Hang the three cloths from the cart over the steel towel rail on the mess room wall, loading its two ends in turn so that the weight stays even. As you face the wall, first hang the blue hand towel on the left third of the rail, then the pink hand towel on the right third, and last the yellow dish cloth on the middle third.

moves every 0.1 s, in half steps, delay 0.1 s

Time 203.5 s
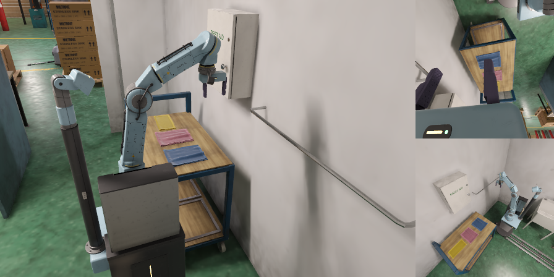C528 R499600524501600500407501464072e435596507

hold
R495510508500506500500
R492526521500518500500
R488536531500524500500
R488538533500526500500
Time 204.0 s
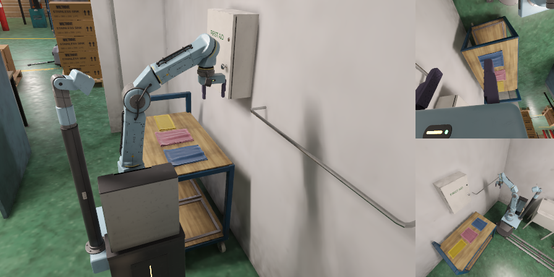C528 R498603527501600500404501472072e433595506

R484540535500528500500
R482550544500534500500
R481556549500540500500
R478564553500544500500
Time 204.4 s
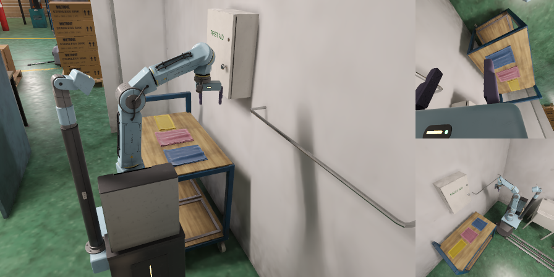C528 R495613536501600500400501494072e428595504

R478566556500548500500
R477570558500550500500
R477574563500552500500
R475576567500554500500
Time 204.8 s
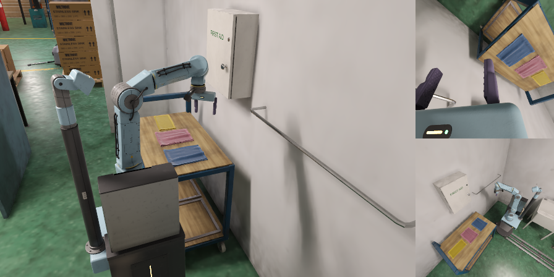C528 R490628548501600500404500529072e425594503

R473578568500556500500
R473580568498556501500
R473580568500556500500
R475580567499556498500
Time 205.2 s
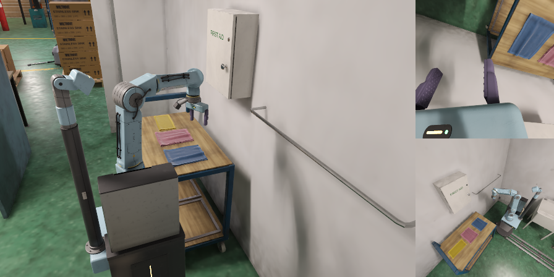C528 R484646563500600500424500565072e426595506

R473582568499556498500
R473578568500556500500
R473580568500556500500
R474582569500556500500
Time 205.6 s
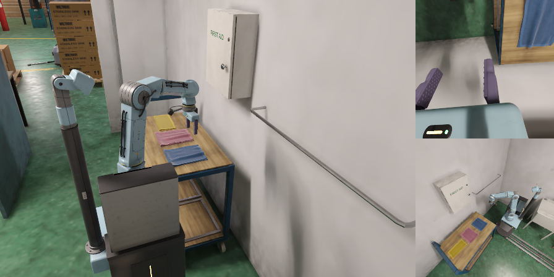C528 R479663578500600500457500590072e430596513

R474580569500556500500
R473580568500556500500
R473582568499556498500e528520562
R474582569501556497500
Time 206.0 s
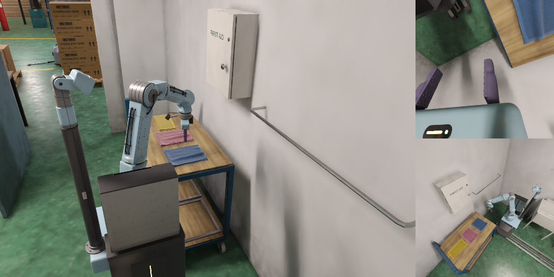C528 R473681593500600499497501600072e436599526

R476580568502556499500
R473582570500556500500
R474582569500556500500
R475578567500556500500
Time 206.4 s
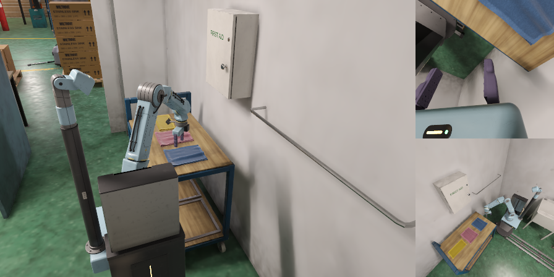C528 R466701611500600500543500590072e441607547

R475578567502556499500
R476580568501556497500
R476580568499554498500
R474582569500554500500
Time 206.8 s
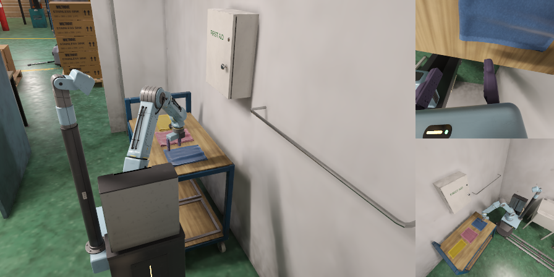C528 R461717624500600500573500569072e439615561

R476580568502554499500
R478570560502550499500
R489540535500528500500e495536534
R499510510
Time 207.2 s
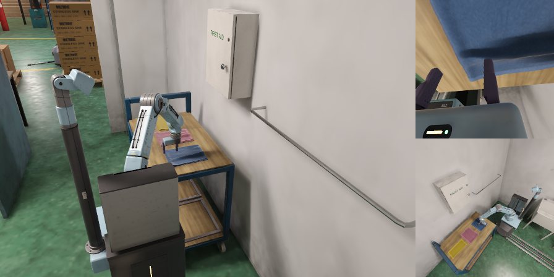C528 R456733637500600499592500538072e434629577

hold
hold
hold
hold
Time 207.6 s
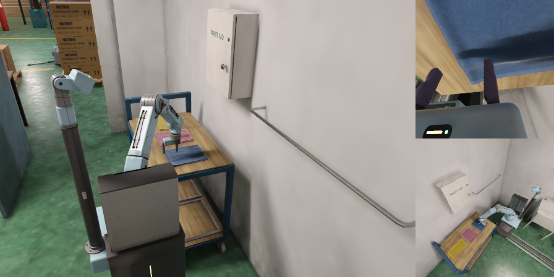C528 R456733637500600500593500537072e435631578

R500498500
hold
hold
hold
R498524501
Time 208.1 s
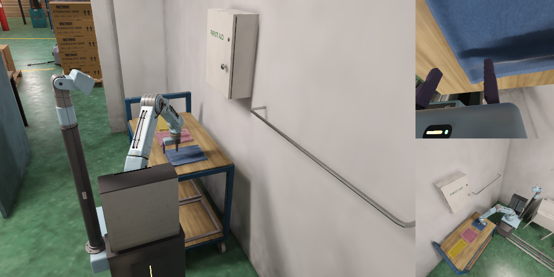C528 R456733637500600500593500537072e435631578

R498548504
R496554505500502500500
R497540502
R497530499
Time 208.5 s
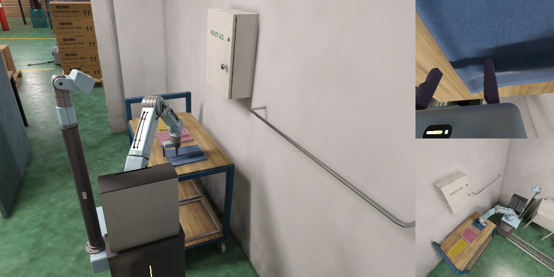C528 R456741638500600500593500537072e435635582

R500524500
R500514500
hold
hold
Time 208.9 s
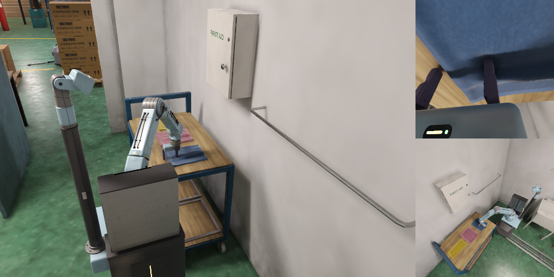C528 R456745638500600500593500537072e435638583

hold
R500508500500500500460
R500508500500500500460
R500508500500500500460
R500508500498500501460
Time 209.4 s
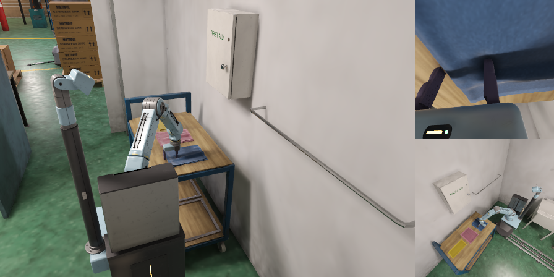C528 R456745638500600500593499537061e435637583

R500508500498500501460
R500508500500500500466
hold
hold
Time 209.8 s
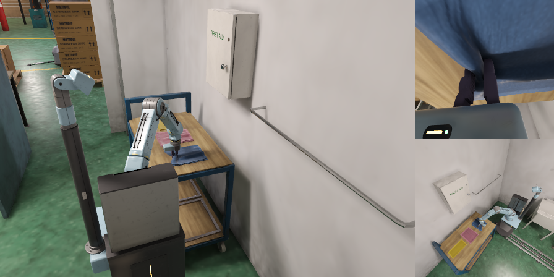C528 R456745638500600500593499537011e435638583

hold
hold
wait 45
R500470500
R500432500
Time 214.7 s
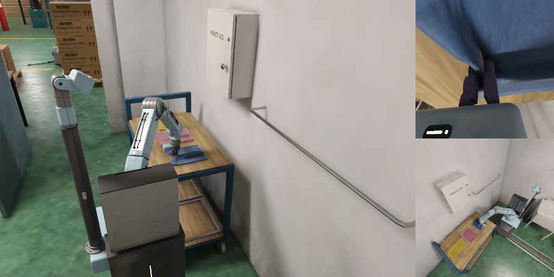C528 R455745638501600500593499537009e435637583

R498408497500496500500
R495406491502492499500e493446453
R491402485505488497500e489438443
R488396477508486493500e481434434
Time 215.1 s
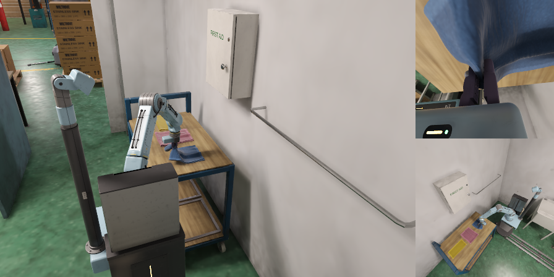C528 R455728637501600501592499539008e433628576

R483394473508482493500e478434429
R482394471508480493500e480440425
R482394471509480492500e481444423
R481394472508480490500e481450423
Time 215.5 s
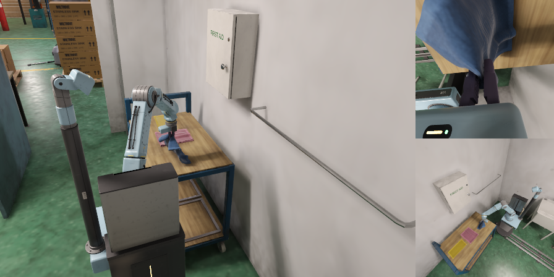C528 R452705632505600507586492550008e429614560

R482394471506480491500
R483394473508480493500
R483394473509480492500
R481392472509480492500
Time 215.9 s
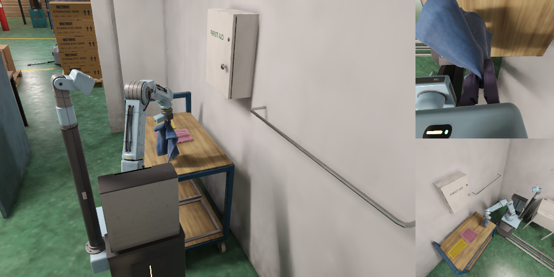C528 R448682625509598515577483561008e425604544

R482396471509480492500
R482396474509480492500
R482396474508480493500
R482396474506480491500
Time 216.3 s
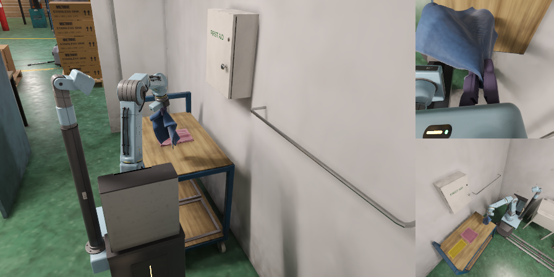C528 R444658619513596524566474571008e423598528

R482394474508480490500
R481396472509480492500
R482394471509478492500
R483394473509480492500
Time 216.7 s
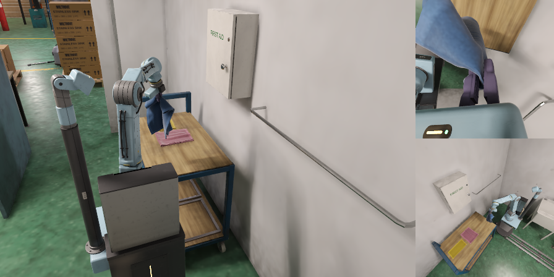C528 R440635613514594531553466578008e422596516

R482396474509480492500
R481394472509480492500
R481394472509480492500
R482394474509480492500
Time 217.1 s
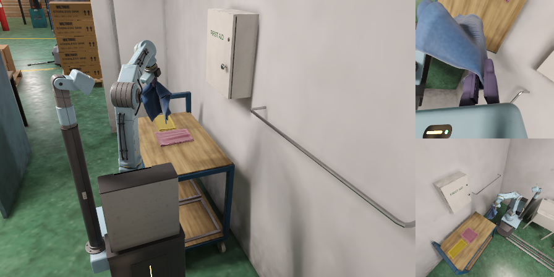C528 R436612606514591540539458582008e422595510

R482396474509480492500
R483402475509480492500
R489438486
R496480498501496497500
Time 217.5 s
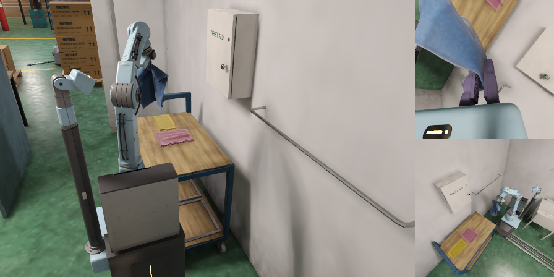C528 R432589600513587548524451584008e421595512

hold
R500502500
hold
hold
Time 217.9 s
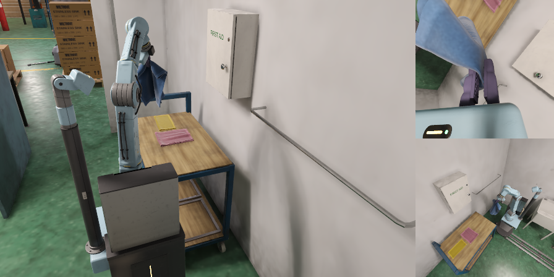C528 R431587599513587548522450584008e421595513

hold
hold
B500500497
B500498490
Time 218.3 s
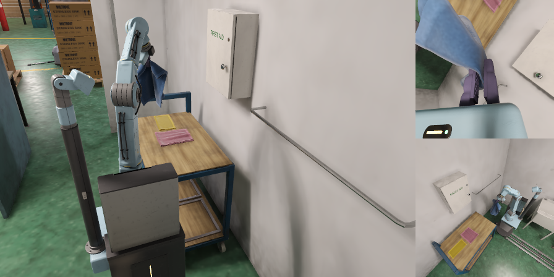C528 R431587599513587548522450584008e421595513

B500496480
B500494470
B500493460
B500491452
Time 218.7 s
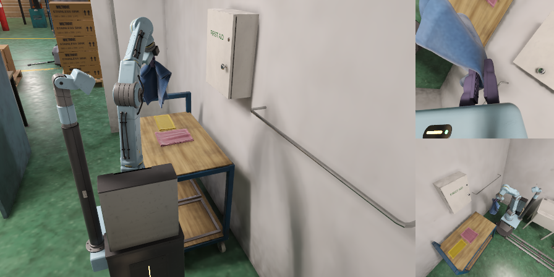C528 R439587599516587547527450583008e424595514

B501489444
B502488437
B502486431
B503485425
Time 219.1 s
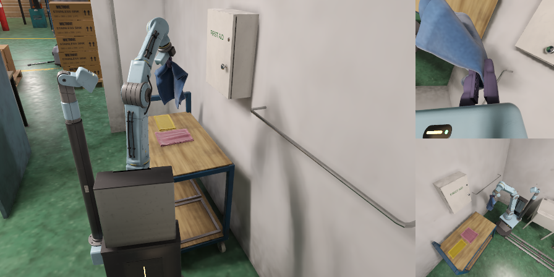C528 R461587598523587544540450577008e433595516

B504485424
B505485420
B506485419
B507485419
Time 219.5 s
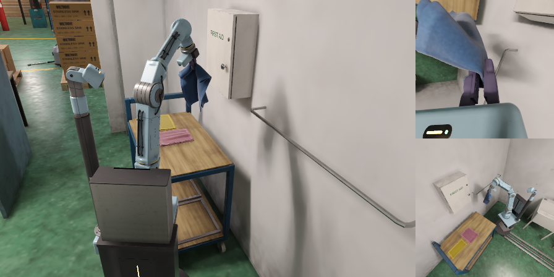C528 R491587590533587538556450566008e445595517

B508486421
B509487425
B508488429
B508490435
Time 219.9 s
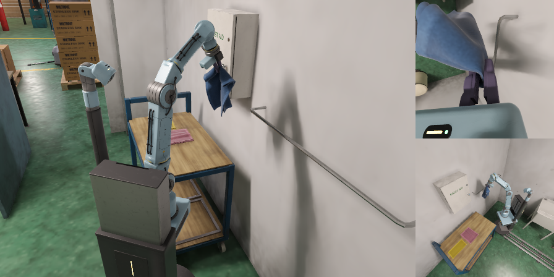C528 R520587577541587529570450551008e457595517

B508492442
B507493448
B506494456
B505496466
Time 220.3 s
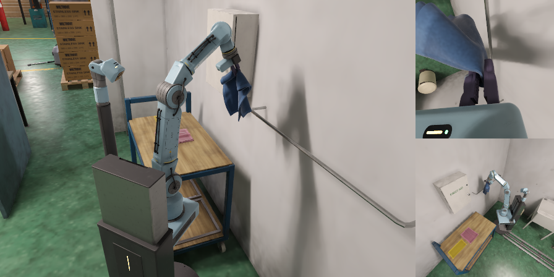C528 R539587564545587521578450537008e466595516

B503498476
B501499487
hold
hold
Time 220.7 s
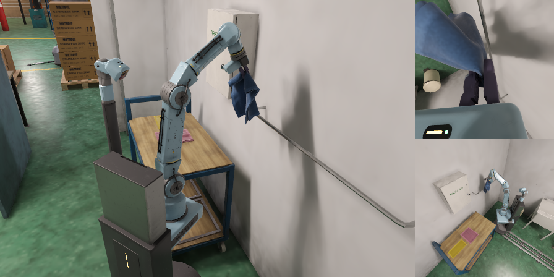C528 R545587558547587517581450531008e469595516

hold
hold
R500500500500500500500
hold
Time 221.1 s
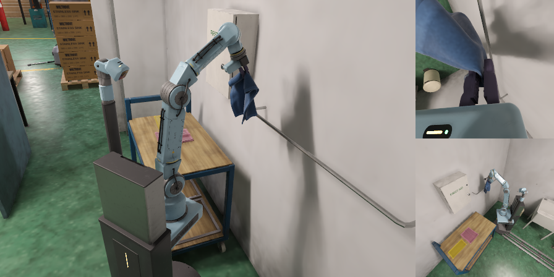C528 R545587558547587517581450531008e469595516

hold
R539498514505500490500
R576498529508500479500
R595500536510502475500
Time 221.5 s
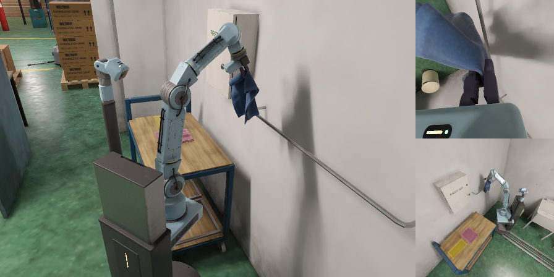C528 R548586559549585519579447531008e470595516

R592496535510502475500
R592494533512500474500
R595496536511500472500
R591494534511500472500
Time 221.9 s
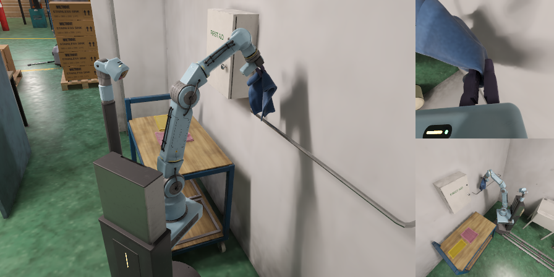C528 R568586566563574524569432527008e479597522

R587498531512500474500
R572516526508500479500
R548538518505500485500
R524562509
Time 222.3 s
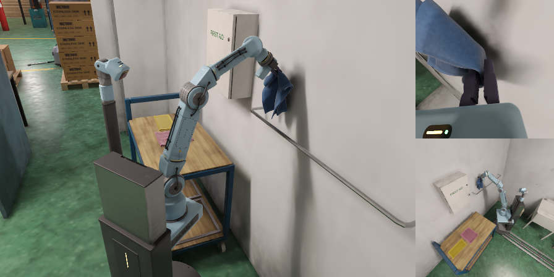C528 R586587573575560528556420522008e487600527

R508582502
R497590499500500500500
R495592499
R493590497499500503500
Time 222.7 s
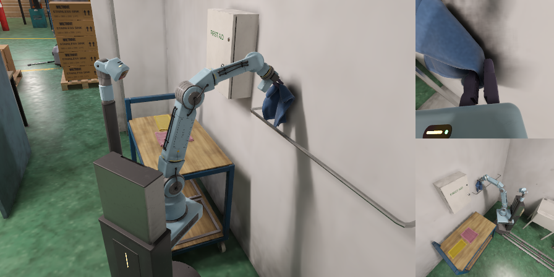C528 R590603575576557529554418521008e482598523

R485580495
R469558488499502503500
R451540481499502503500
R436528476499500503500
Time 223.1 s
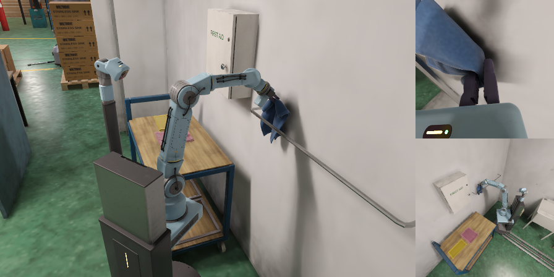C528 R586621573575559529555419521008e476596520

R432524473499500503500
R438524475499500503500
R442530477499500503500
R448536480
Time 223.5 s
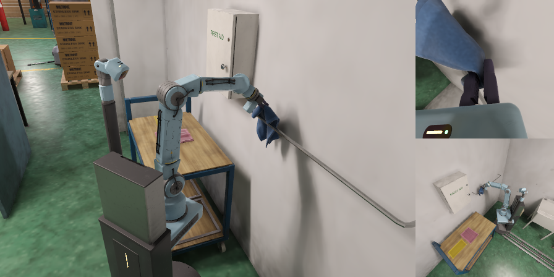C528 R573627568574561528557420521008e465595512

R455540483498500501500
R461548486
R467552488
R475554490
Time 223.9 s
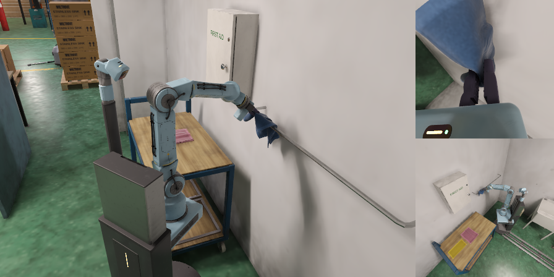C528 R562636564574562528557421522008e457595506

R479556492
R488558496
R496556498
R502538499
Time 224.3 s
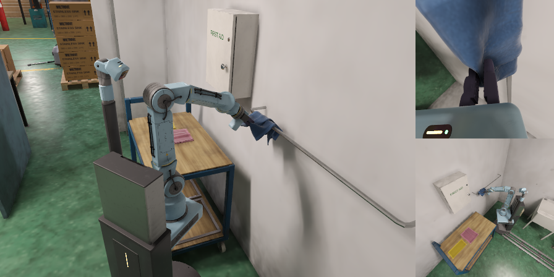C528 R558648562574561528557421522008e455595506

hold
hold
hold
hold
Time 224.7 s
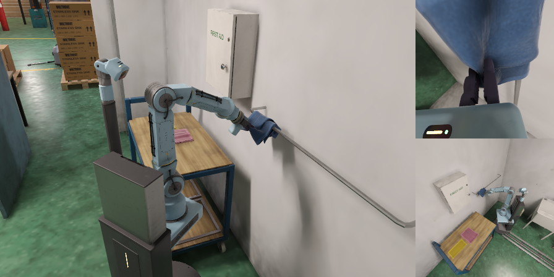C528 R558653562574562528558421522008e456595507

hold
R501500502
hold
hold
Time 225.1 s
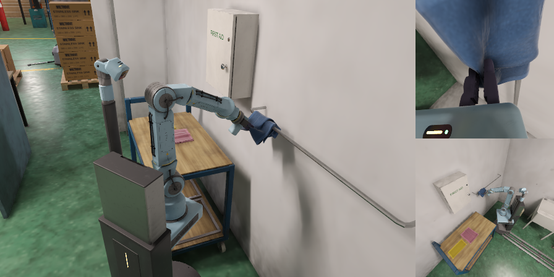C528 R558653562574562528558421522008e456595507

hold
hold
hold
hold
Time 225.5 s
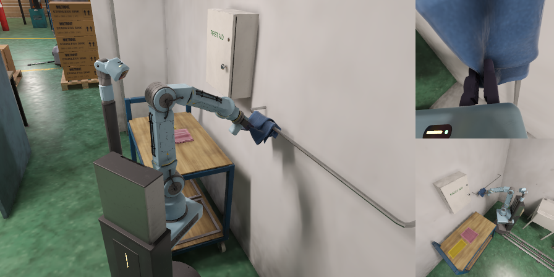C528 R558653562574562528558421522008e456595507

hold
hold
hold
hold
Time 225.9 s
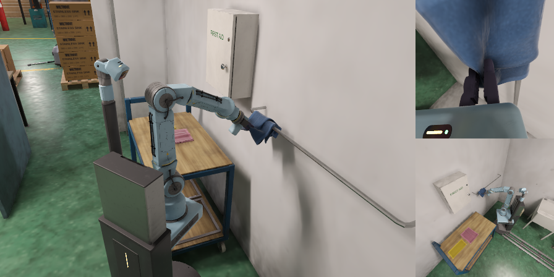C528 R558653562574562528558421522008e456595507

hold
hold
hold
hold
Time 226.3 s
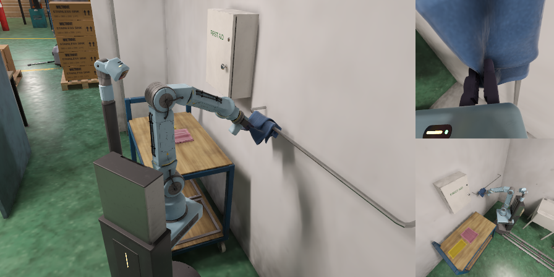C528 R558653562574562528558421522008e456595507

hold
hold
hold
hold
